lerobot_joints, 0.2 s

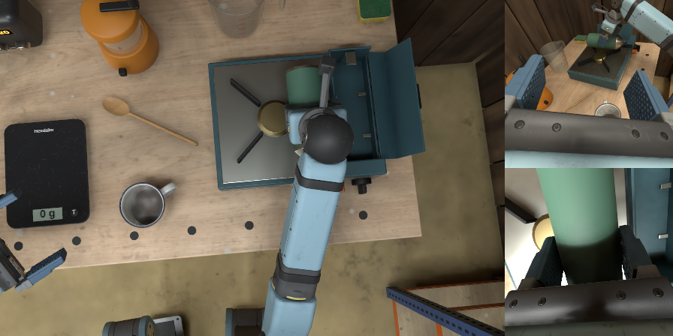R joints 18 -9 12 102 -6 -93 166, 625 -318 148, 44 1 -90, 1 -100 0, 65. L joints 17 43 -36 134 60 -27 149, 451 102 358, 46 -88 -7, -83 -41 -37, 94. Torso joints 486. Camera 430 -190 1030, 12 -2 -99, -9 -100 1
{"right_j1.pos": 18.1, "right_j2.pos": -8.5, "right_j3.pos": 12.1, "right_j4.pos": 102.4, "right_j5.pos": -6.1, "right_j6.pos": -92.8, "right_j7.pos": 166.2, "right_grip.pos": 69, "left_j1.pos": 17.4, "left_j2.pos": 43.0, "left_j3.pos": -35.6, "left_j4.pos": 134.2, "left_j5.pos": 59.5, "left_j6.pos": -27.3, "left_j7.pos": 149.1, "left_grip.pos": 100, "t1.pos": 485.7}

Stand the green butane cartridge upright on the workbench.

{"right_j1.pos": 18.3, "right_j2.pos": -8.2, "right_j3.pos": 11.5, "right_j4.pos": 103.2, "right_j5.pos": -6.4, "right_j6.pos": -93.4, "right_j7.pos": 165.3, "right_grip.pos": 58, "left_j1.pos": 17.4, "left_j2.pos": 43.0, "left_j3.pos": -35.5, "left_j4.pos": 134.2, "left_j5.pos": 59.5, "left_j6.pos": -27.3, "left_j7.pos": 149.1, "left_grip.pos": 100, "t1.pos": 485.7}
